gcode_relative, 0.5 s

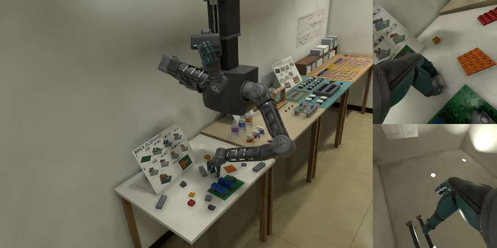R 396 159 1603, 11 -41 91, 63 73 25, 96, tips 15 -12 123, 21 106 124, 4 106 125, -13 107 122. L 243 58 777, -1 0 -100, 31 95 0, 28, tips 15 -23 124, 24 -65 126, 6 -67 125, -10 -40 65. Base. Camera 1350 999 1862, -62 -64 -44, -68 73 -11

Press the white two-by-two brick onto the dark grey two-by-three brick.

T2 G91 G1 X3.2 Y59.7 Z39.7 A0.0 B-0.1 C8.6 S11.6
T2 M100 (thumb) 0.1 -9.7 -3.3
T2 M100 (index) -1.4 6.4 -1.5
T2 M100 (middle) 0.2 5.6 -2.1
T2 M100 (ring) 0.0 0.0 -3.6
